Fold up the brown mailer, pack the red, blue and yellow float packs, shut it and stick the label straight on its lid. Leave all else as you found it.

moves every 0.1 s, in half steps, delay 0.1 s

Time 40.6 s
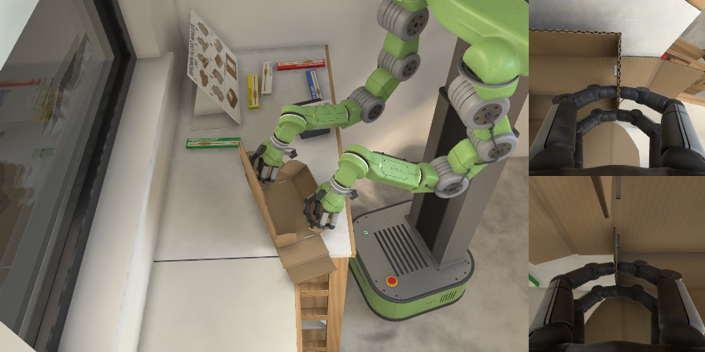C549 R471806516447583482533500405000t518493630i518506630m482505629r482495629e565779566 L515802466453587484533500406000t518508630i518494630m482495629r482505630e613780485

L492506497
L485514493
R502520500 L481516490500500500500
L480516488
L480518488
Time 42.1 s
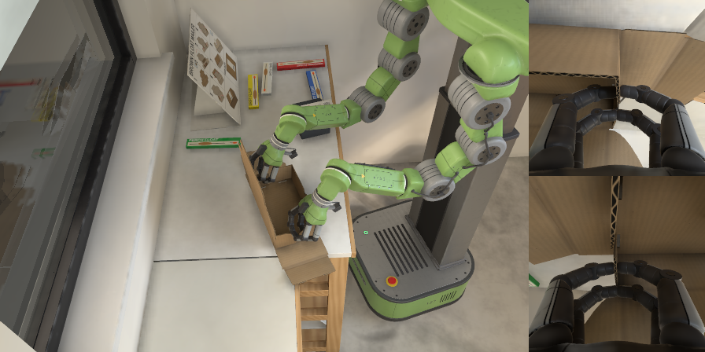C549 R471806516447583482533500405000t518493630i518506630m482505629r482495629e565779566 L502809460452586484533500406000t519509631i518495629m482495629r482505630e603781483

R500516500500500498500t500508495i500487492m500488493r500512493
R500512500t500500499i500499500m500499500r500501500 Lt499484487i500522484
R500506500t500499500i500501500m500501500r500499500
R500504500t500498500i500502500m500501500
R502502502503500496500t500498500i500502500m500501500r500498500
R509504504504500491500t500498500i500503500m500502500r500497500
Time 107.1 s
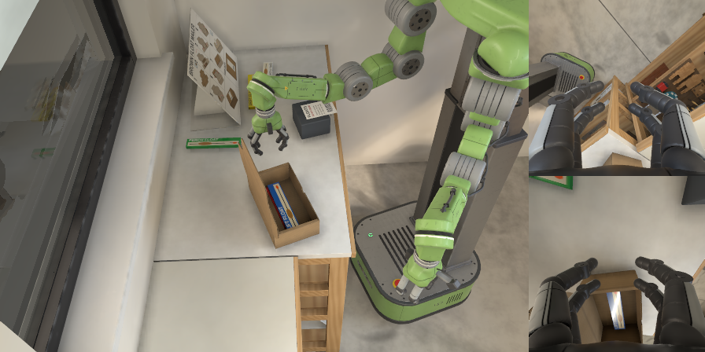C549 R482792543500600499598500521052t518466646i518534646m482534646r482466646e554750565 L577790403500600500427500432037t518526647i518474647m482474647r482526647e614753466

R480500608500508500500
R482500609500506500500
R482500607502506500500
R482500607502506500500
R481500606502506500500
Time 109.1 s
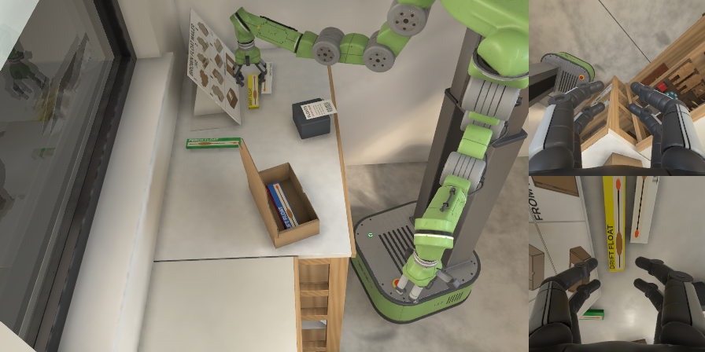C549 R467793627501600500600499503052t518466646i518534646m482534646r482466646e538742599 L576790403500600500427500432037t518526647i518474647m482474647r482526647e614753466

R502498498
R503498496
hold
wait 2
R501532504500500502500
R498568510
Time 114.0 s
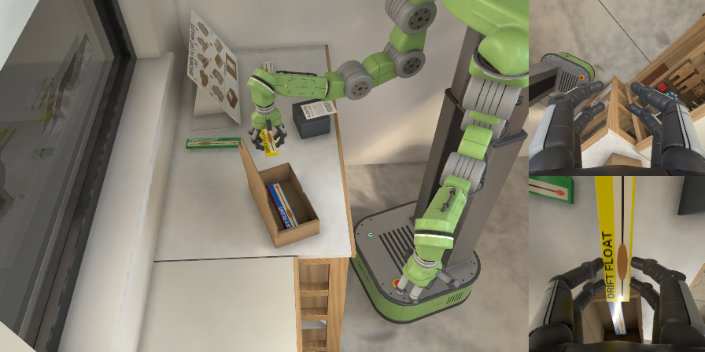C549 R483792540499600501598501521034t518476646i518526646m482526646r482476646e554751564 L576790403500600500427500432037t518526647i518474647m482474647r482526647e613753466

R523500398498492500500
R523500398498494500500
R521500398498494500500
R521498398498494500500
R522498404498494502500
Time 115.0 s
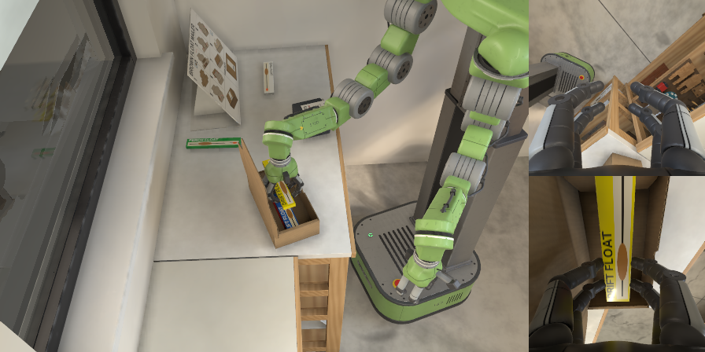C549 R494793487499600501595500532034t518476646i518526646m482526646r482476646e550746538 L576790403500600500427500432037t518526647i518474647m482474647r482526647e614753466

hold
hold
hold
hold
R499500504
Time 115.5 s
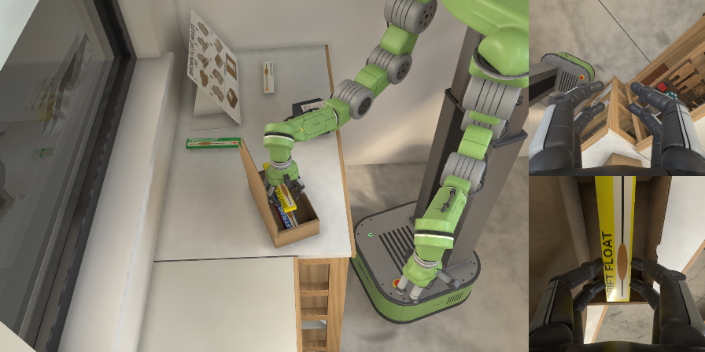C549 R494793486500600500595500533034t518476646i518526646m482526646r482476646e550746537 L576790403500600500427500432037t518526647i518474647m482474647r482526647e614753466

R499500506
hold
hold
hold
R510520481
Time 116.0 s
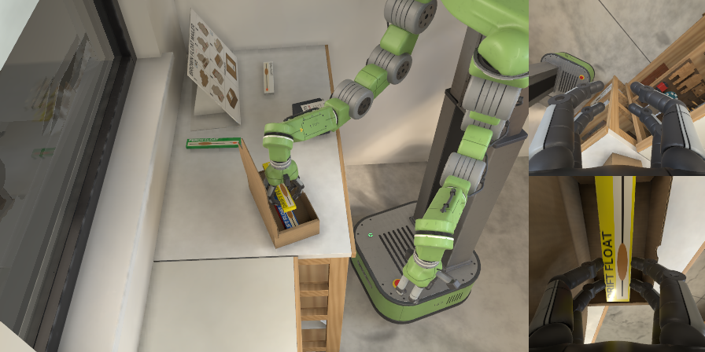C549 R494793486500600500595500533034t518476646i518526646m482526646r482476646e550746537 L576790403500600500427500432037t518526647i518474647m482474647r482526647e614753466

R515544464
R511558472
R506562489
R504554501
R502536502t500508498i500487497m500488497r500511497
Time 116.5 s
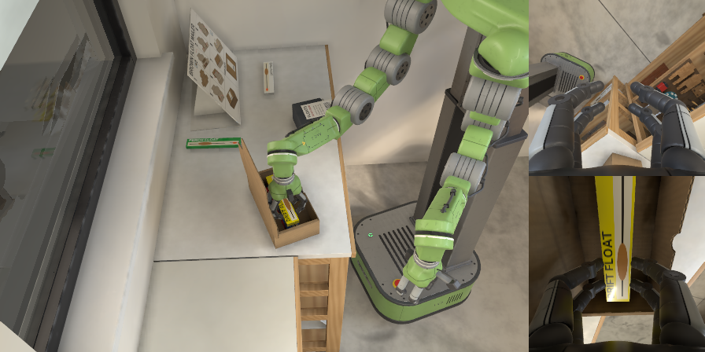C549 R496805481500600501595500533034t518476646i518526646m482526646r482476646e550749535 L576790403500600500427500432037t518526647i518474647m482474647r482526647e613753466

R502516502t500503499i500496499m500496499r500504499
Rt500499500i500501500m500501500r500499500
Rt500499500i500501500m500501500r500499500
Rt500498500i500501500m500501500r500498500
Rt500498500i500502500m500502500r500498500
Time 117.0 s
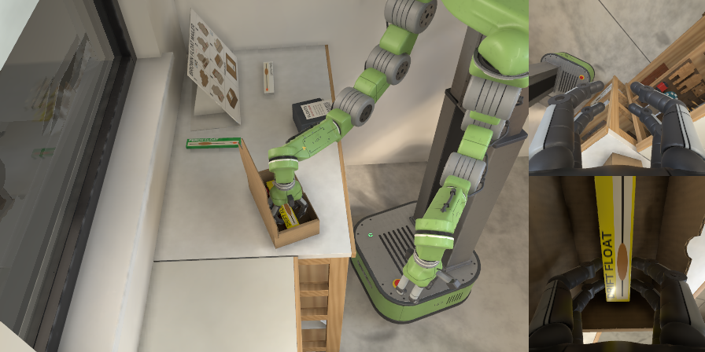C549 R496810481500600500595500533038t518474646i518528646m482528646r482474646e551751535 L577790403500600500427500432037t518526647i518474647m482474647r482526647e614753466

Rt500495500i500504500m500504500r500495500
Ri500504500m500504500
Ri500502500m500502500
hold
hold
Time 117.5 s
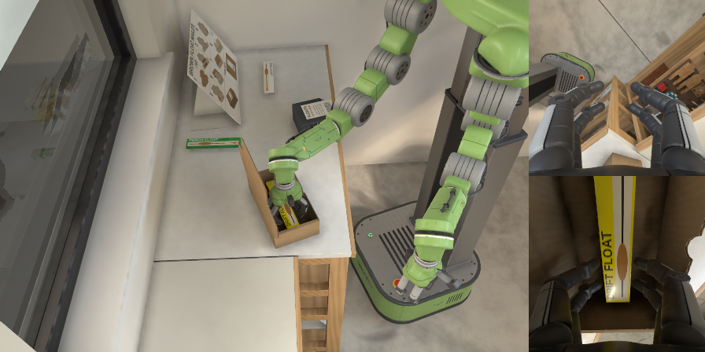C549 R496810481500600500595500533047t518469646i518532646m482532646r482469646e551752535 L577790403500600500427500432037t518526647i518474647m482474647r482526647e614753466

hold
R502462502 L465490516500504500500
R501426506t500503500i500497500m500498500r500502500 L426480529502510500500
R497410516t500505500i500495500m500495500r500505500 L408476536502514502500
R496412532 L404476537502514502500
R489426559498500500500i500496500 L407476544504514503500
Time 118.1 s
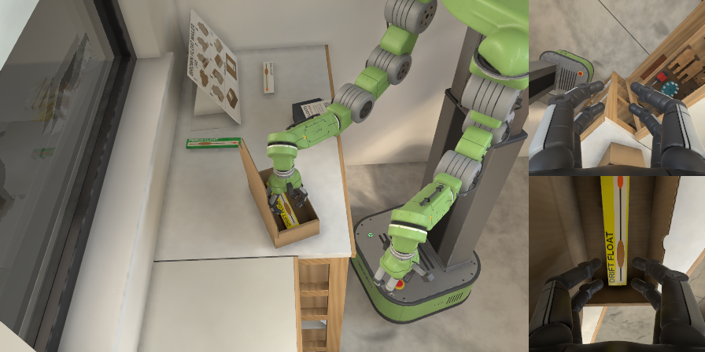C549 R495793484499600499595501533039t518473646i518528646m482528646r482472646e550746536 L558786410500600501421501438037t518526647i518474647m482474647r482526647e606748464

R484446585496500497500t500506498i500491498m500491498r500509498 L413474553503514505500
R484458599494500497500t500501500i500499500m500499500r500501500 L426472570503514505500
R484460601494500497500t500499501i500502501 L440472585503514505500
R482460600496500497500t500497501i500504501 L447474590504516503500
R482460600497500495500 L449474590506516503500
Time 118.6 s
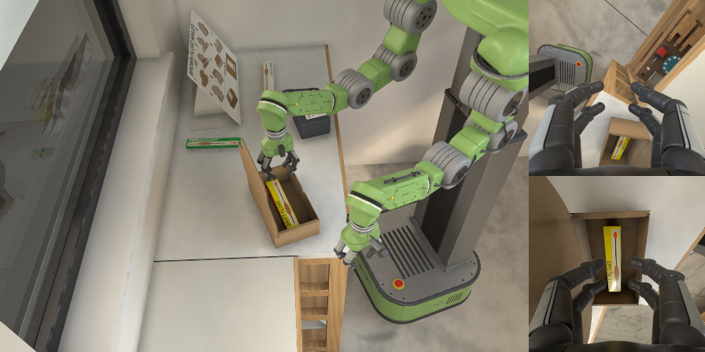C549 R491781505500600494595502533035t518474647i518525647m482525646r482475646e551745548 L539780427499600504414501449037t518526647i518474647m482474647r482526647e600743466

R482462598497500495500 L442474583506516503500
R479462594496500497500 L433476577506516503500
R460458574496500501500 L424476569505514505500
R440454548495500507500 L419474562503514505500
R425456511496500511500e475484504 L412470545501512506500e431488498
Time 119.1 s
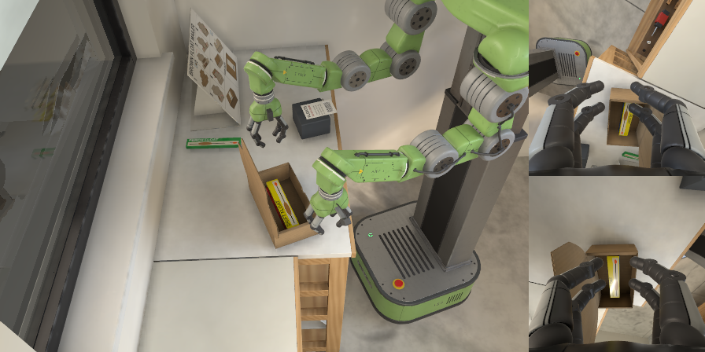C549 R480769529500599488594504533037t518473647i518527647m482526646r482474646e548736560 L519772450497600508407501463037t518526647i518474647m482474647r482526647e589735470

R420464481497500514500e448458484 L408466526500510510500e426490493
R430470469498500512500e455462482 L406464501497506516500e435476488
R450474473496500511500 L410464483495502517500e444468486
R478486486e485498493 L426470480495500517500e450482485
L448474484496498513500
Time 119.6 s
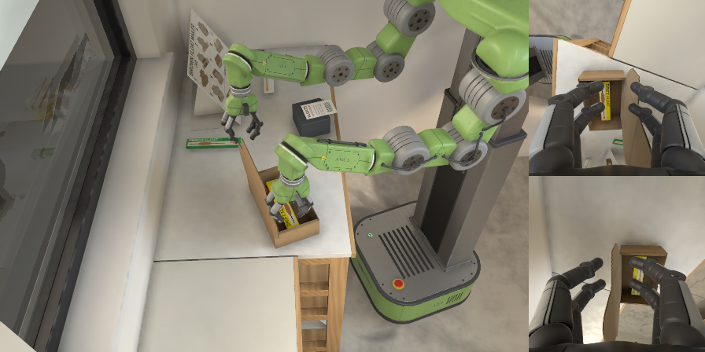C549 R464762523491599486594513533037t518473647i518527647m482526646r482474646e538729557 L493764451488599507406490468037t518527647i518474647m482474647r482527647e571729468

L474484489498498510500
L493492495499500506500
hold
hold
hold
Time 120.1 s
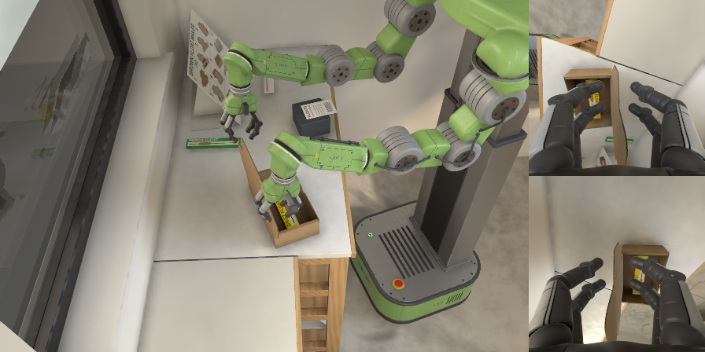C549 R464762523490598485594514533037t518473647i518527647m482526646r482474646e538729557 L490762449484599505406486468037t518527647i518474647m482474647r482527647e569728467

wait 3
R504500499
hold
R502498500
hold
R500510500 L502512502500500498500
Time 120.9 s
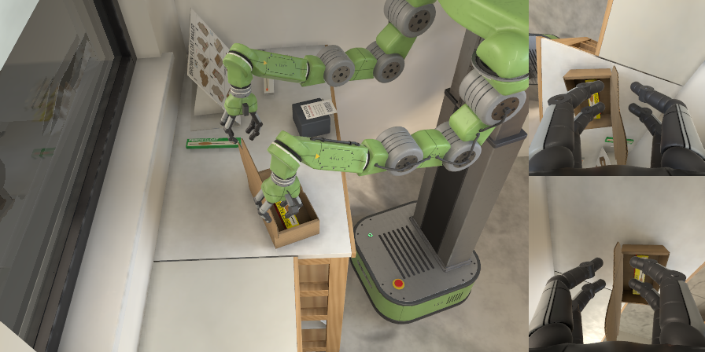C549 R464762523490598485594514533037t518473647i518527647m482526646r482474646e538729557 L489762449483598505406486468037t518527647i518474647m482474647r482527647e569728467

R497532495501500496500 L498532502501500496500
R494546491503500494500t500505500i500495500m500496500r500504500 L493544503503498494500t500495500i500505500m500506500r500495500
R494546491503500494500 L491546502503498494500
R497540493501500496500t500505500i500495500m500496500r500504500 L494542501501500496500t500495500i500505500m500506500r500495500
R499532496t500505500i500495500m500496500r500504500 L498532502t500495500i500505500m500506500r500495500
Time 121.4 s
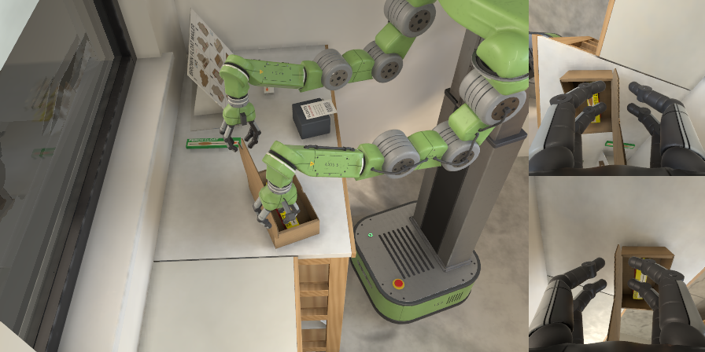C549 R462772521495599487594509533029t518478647i518523647m482523646r482477646e535733555 L488772450488599507406491467028t518522647i518478647m482479647r482523647e567732466

R502520498t500505500i500495500m500496500r500504500 L502518502t500495500i500505500m500506500r500495500
R504506501t500505500i500495500m500496500r500504500 L504506503t500495500i500505500m500506500r500495500
Rt500505500i500495500m500496500r500504500 Lt500495500i500505500m500506500r500495500
Rt500505500i500495500m500496500r500504500 Lt500495500i500505500m500506500r500495500
R502500502t500505500i500495500m500496500r500504500 L502500500t500495500i500505500m500506500r500495500
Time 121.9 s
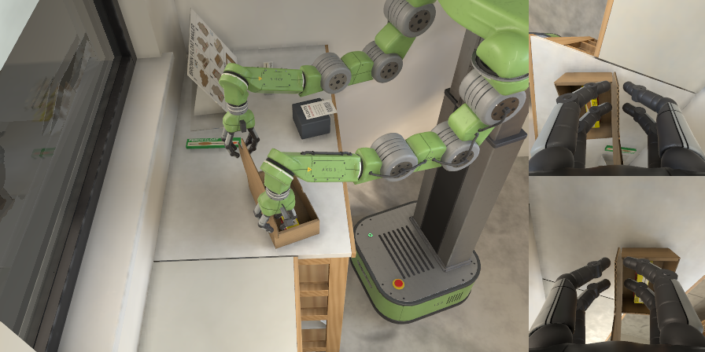C549 R462776521495599487594509533014t518486647i518515647m482517646r482483646e535734555 L487776450488599507406491467013t518514647i518485647m482487647r482515647e567734467

Rt500505500i500495500m500496500r500504500 Lt500495500i500505500m500506500r500495500
Rt500505500i500495500m500496500r500504500 Lt500495500i500505500m500506500r500495500
Rt500505500i500495500m500496500r500504500 Lt500495500i500505500r500495500
Rt500505500i500495500m500496500r500504500 Lt500499500i500505500m500501499r500495500
R504496501t500500499i500499500m500496501r500504501 L504498503t500498499i500502499m500505498r500498499
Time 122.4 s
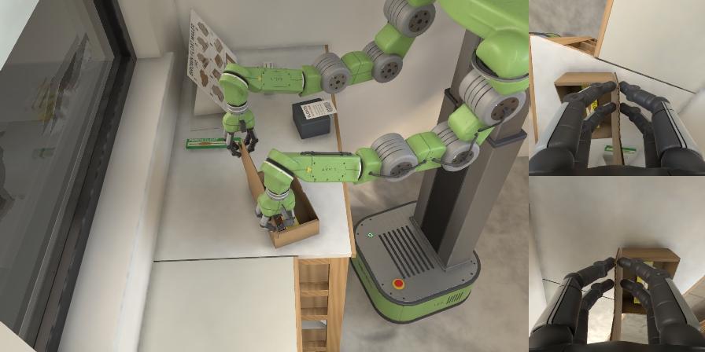C549 R462776521495599487594509533001t518492647i518509647m482512646r482488646e536735555 L487776450488599507406491467001t518508647i518491647m482493648r482510647e567734467

Rt500499499m500496500r500504500 Lt500492496i500511495m500514494r500489495
Rm500495500r500505500 L502498502t500485493i500519490m500522489r500481490
Rt500505499i500492497m500495498r500505498 Lt500482490i500523486m500526485r500476486
Rt500512496i500483492m500486493r500514493 Li500523487r500476486
R504498501500502500500t500517492i500475487m500478487r500523487 L504498501500496500500t500483491
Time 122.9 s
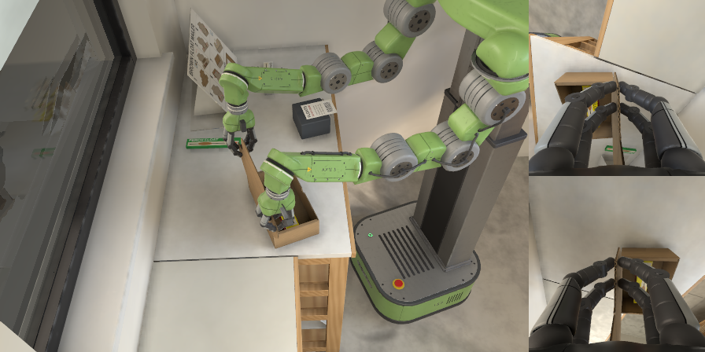C549 R462776521495599487594509533000t518493647i518508647m482508647r482492647e536734555 L487776450488599507406491467000t518506646i518493646m482495647r482508646e567734467

R510500502500518500500t500517490i500474485m500477486r500524486 L508498503500482500500i500522488
R514500503500536500500t500516491i500475486r500523487 L513500506500464500500
R518500503500544500500m500478487 L516500511500456500500
R518500501500546498500 L516500511500452498500
R518500499501548496500 L514498513503452496500
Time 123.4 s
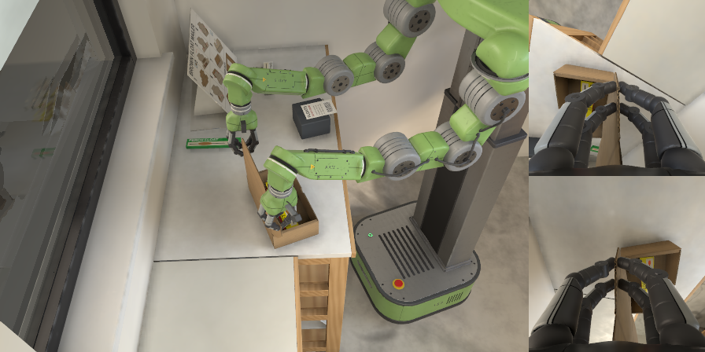C549 R465776521492599489599509507000t518494646i518507646m482507646r482494646e539738555 L490776451487599503418491443000t518507646i518493646m482494647r482508646e570735469

R516500499501550494500 L512498512503452496500
R517500497499550496500 L510500514503452496500
R519500495498548498500 L512500514502452498500
R521500496496548497500 L513500517504452501500
R521500496496548499500 L513500519504452503500
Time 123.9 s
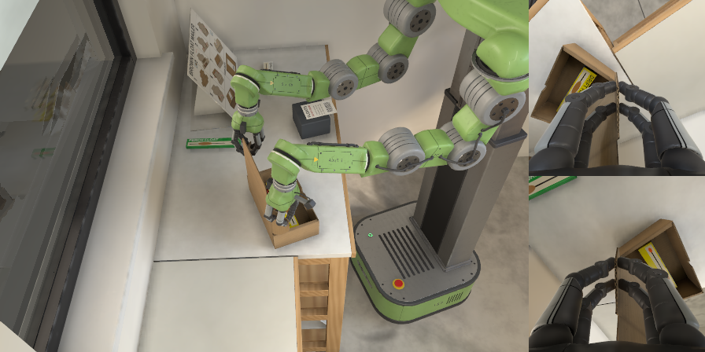C549 R468776521490599492594506466000t518494646i518507646m482507646r482494646e541741554 L492776454488599500448494415000t518507646i518493646m482494647r482508646e573733471

R521502494494548501500 L511500518504452503500
R520502493494548501500 L511500518505452505500
R520502491492546501500 L511502518505452507500
R522504492491546502500t500517491m500478488r500521488 L511502518504452509500
R525506494488546508500 L514504521504454513500
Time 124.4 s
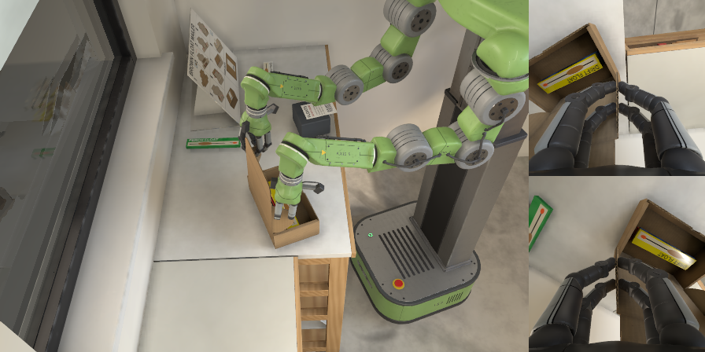C549 R474777519486599492566503425000t518494646i518507646m482507646r482494646e547748554 L495777459484599498496497400000t518506646i518493646m482495647r482508646e580735475

R527510495485542516500 L518508522501458518500
R531514496484538521500 L522514522497462526500
R535520498483534527500 L524518523496466532500
R536528503482526533500 L529526522495476538500
R535534506481514539500 L533532518490486543500
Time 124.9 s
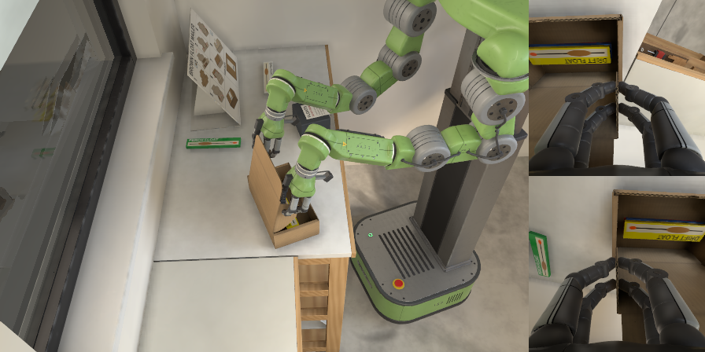C549 R481780518463592487534500406000t518494646i518507646m482507646r482494646e563766559 L500780464463592487533500406000t518506646i518493646m482495647r482508646e599746481

R535540508482506543500 L534538516488492545500
R531542510482502545500 L530540514485496546500
R527546509482500545500e620538575 L526542511483500546500
R525546509483500546500 L525544509482502545500
R521542506485500540500 L521540506485500540500
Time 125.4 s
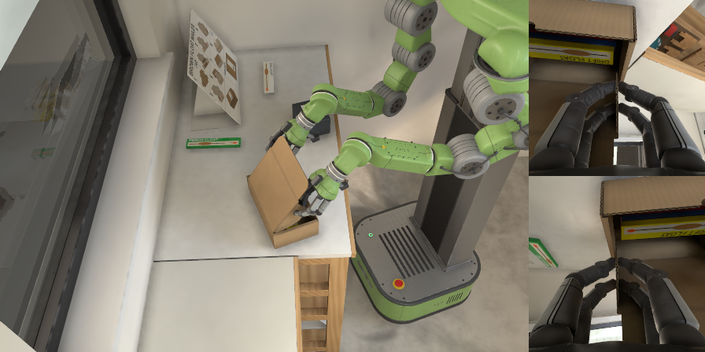C549 R488789520429567476529497404000t518494646i518507646m482507646r482494646e593779577 L507789467430567475538504407000t518506646i518493646m482495647r482508646e629760483

R517534505488498532500t500513493i500481490m500483491r500516492 L517532505488500532500
R512520502494498519500t500505498i500493498m500494498r500506498 L509518504492502519500
R506508501t500499500i500501500m500501500r500499500 L504506503
R502502500500500502500t500499500i500501500
R502502500t500501499i500499499m500499499r500501499
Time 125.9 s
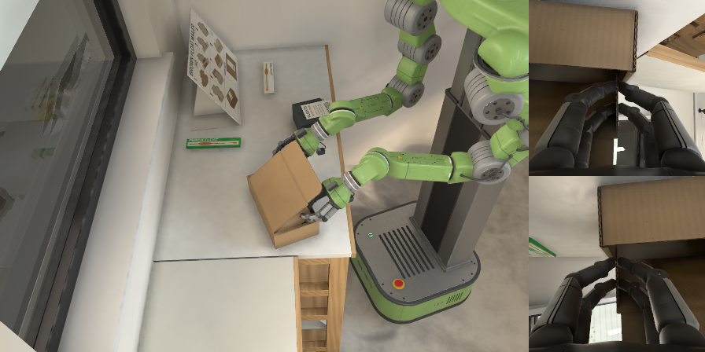C549 R491794521418550472530496405000t518492647i518508647m482508646r482492646e602781584 L509794468419550471536504407000t518506646i518493646m482495647r482508646e637763483

R504500501t500501499i500500499m500500499r500501499
R506498503t500498500i500504500m500503500r500498500
R517488507503498496500t500490500i500511500m500511500r500490500
R532476514510494492500t500483499i500515500m500515500r500482499
R551460524519490485500t500480499i500517500m500518501r500481500
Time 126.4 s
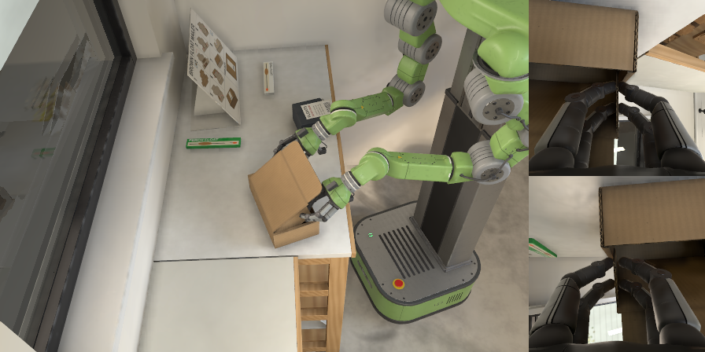C549 R494792522419552472531497405014t518484647i518515647m482515646r482486646e603780585 L509794468419550471536504407000t518506646i518493646m482495647r482508646e637763483

R566450528527484485500t500487500i500513500
R563450522538474493500t500495501
R555456512544466502500
R544460502545462508500t500501500
R537464497546460513500
